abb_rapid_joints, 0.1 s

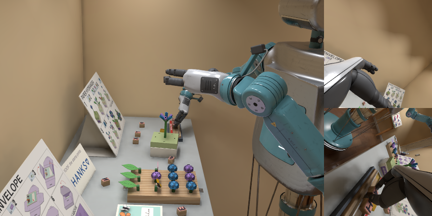R joints -24 56 36 56 109 -82 -141, 251 -641 53, 43 -13 -89, 28 96 0, 6, tips 16 32 124, 16 61 125, 7 45 63. L joints 53 39 -15 105 98 -60 61, 496 131 498, -19 -97 -13, -98 19 1, 96, tips 15 12 123, 21 -106 124, 4 -106 125. Torso joints 378. Base. Camera 825 931 705, -29 -90 -32, -96 29 4
T_ROB_R: MoveAbsJ [-24.1,56.2,36.2,56.0,108.9,-81.7,-140.9], vmax, fine, tool0;
T_ROB_R: g_MoveTo 6.3;
T_ROB_R: Set_thumb [16.3,31.8,124.1];
T_ROB_R: Set_index [16.1,61.1,125.5];
T_ROB_R: Set_middle [6.6,45.0,62.6];
T_ROB_L: MoveAbsJ [52.6,39.2,-15.1,104.9,98.5,-60.1,60.7], vmax, fine, tool0;
T_ROB_L: g_MoveTo 96.0;
T_ROB_L: Set_thumb [15.1,11.9,123.1];
T_ROB_L: Set_index [21.2,-105.6,124.3];
T_ROB_L: Set_middle [4.1,-106.2,125.3];
Set_torso [377.7];
Set_base [0.0,0.0,0.0];

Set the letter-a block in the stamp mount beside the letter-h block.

T_ROB_R: MoveAbsJ [-22.6,57.1,35.1,53.5,108.8,-82.5,-141.8], vmax, fine, tool0;
T_ROB_R: g_MoveTo 0.0;
T_ROB_R: Set_thumb [18.3,47.9,119.1];
T_ROB_R: Set_index [18.4,45.3,119.5];
T_ROB_R: Set_middle [6.6,45.0,62.5];
Set_base [0.0,-0.1,0.0];
